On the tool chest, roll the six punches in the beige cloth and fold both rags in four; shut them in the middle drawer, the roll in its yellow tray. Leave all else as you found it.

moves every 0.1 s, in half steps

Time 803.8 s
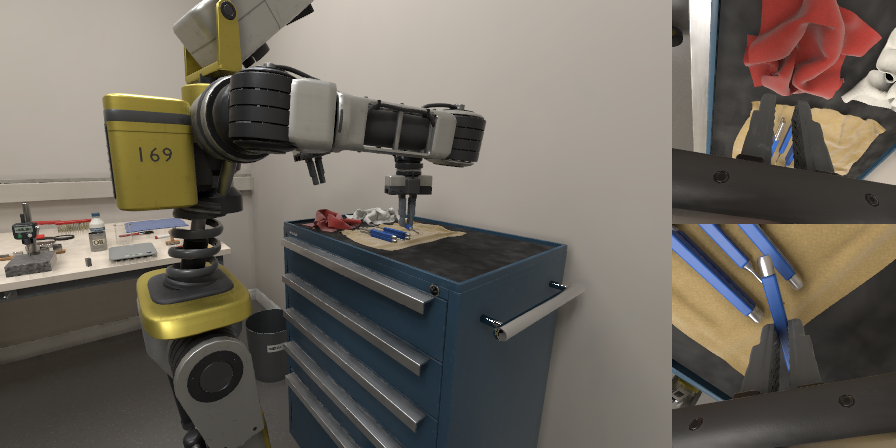C511 R545544457500600499599500515009e546492386 L487520505525597497576482562016e402468520

R463500559503462500500
R463500559503462500500
R464500557500462500500
R463498559500462500500
R464502554501466499500
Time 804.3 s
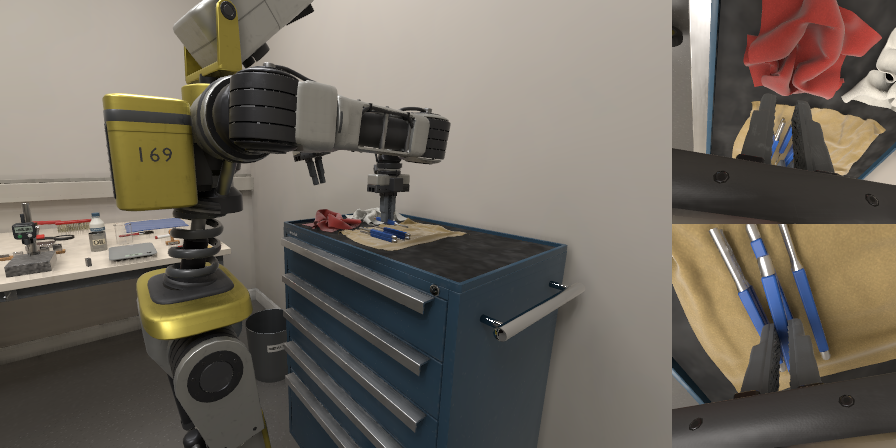C511 R535544473499600500587501549009e538491401 L487520505525597497576483562016e402468520

R478522532501478499500
R493542510
R501540501
R500524500
hold
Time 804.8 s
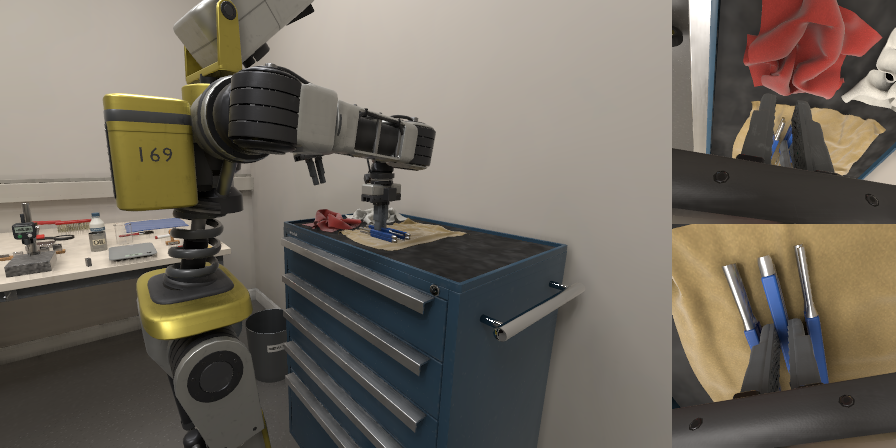C511 R532551477500600500582500557009e534495405 L487520505525597497576483562016e402468520

hold
R501500499
hold
R500500500500500500510
R499500501500500500505
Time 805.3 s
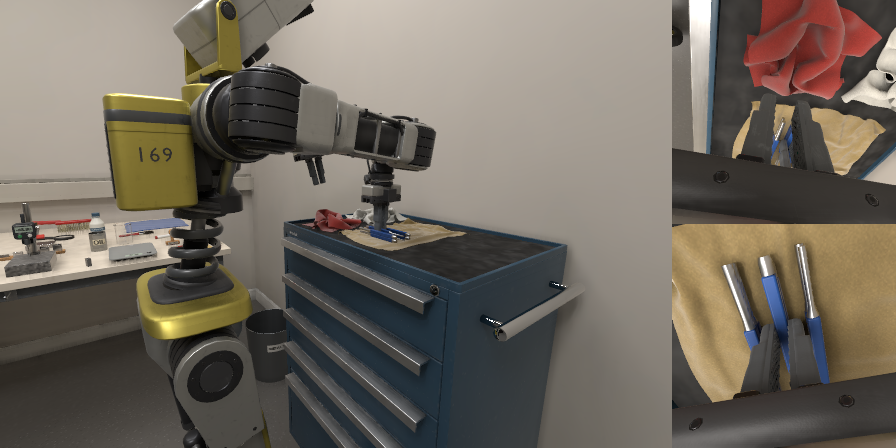C511 R532551477500600500582500557014e534495405 L487520505525597497576483562016e402468520

hold
R500500500
hold
hold
R500498500
R500488500
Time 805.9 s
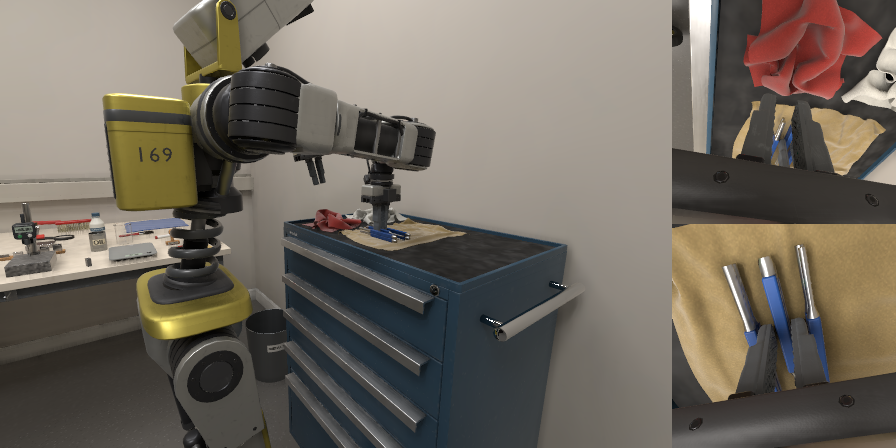C511 R532551477500600500582500557014e534495405 L487520505525597497576483562016e402468520

R500478500
R500474500
R500474500
R500484500
hold
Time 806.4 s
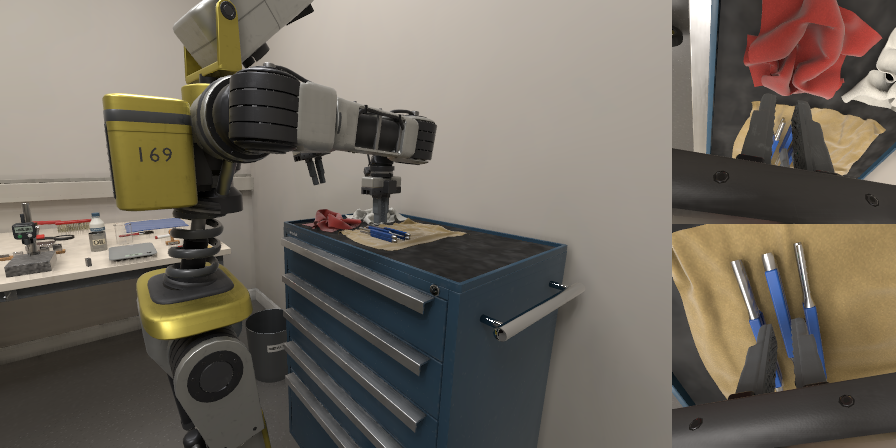C511 R532546477500600500582500557014e535492405 L487520505525597497576482562016e402468520

hold
R506500491500500500540
R511502486500500500540
R514502483500500500540
R512502481500500500524
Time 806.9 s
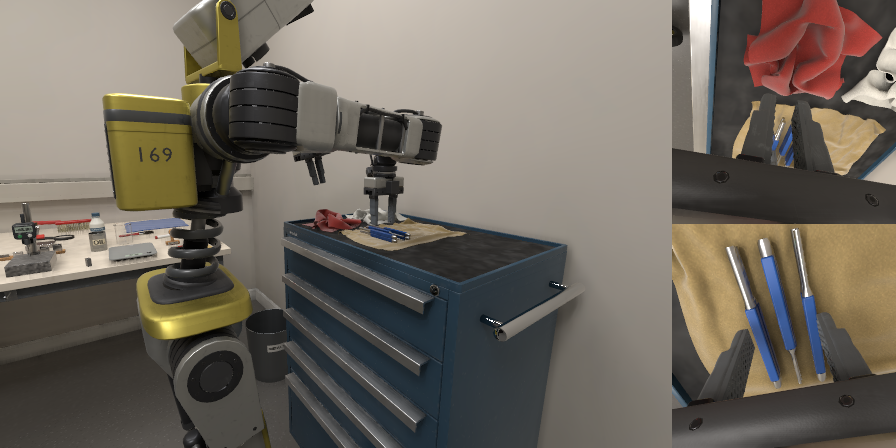C511 R534546475500600500582500557056e537492403 L487520505525597497576483562016e402468520

R512502481
R511504483
R507510490
R503520497
R500524500
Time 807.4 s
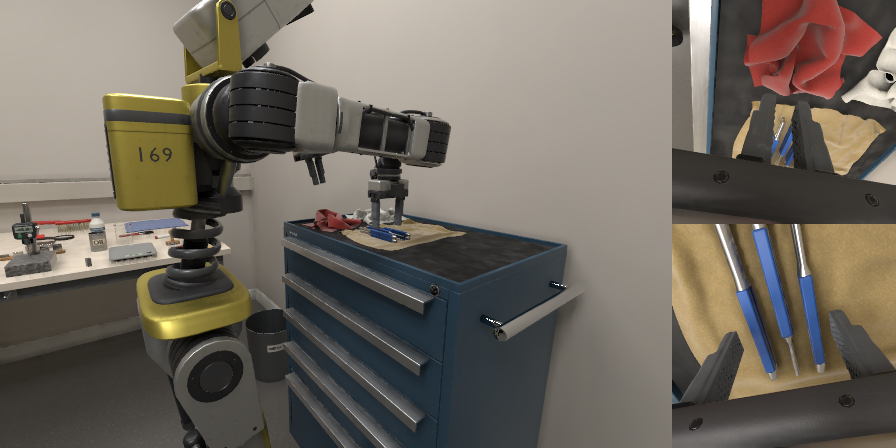C511 R536548471500600500582500557074e539493399 L487520505525597497576482562016e402468520

R500524500
R500518500
R500514500
R500512500
R500512500
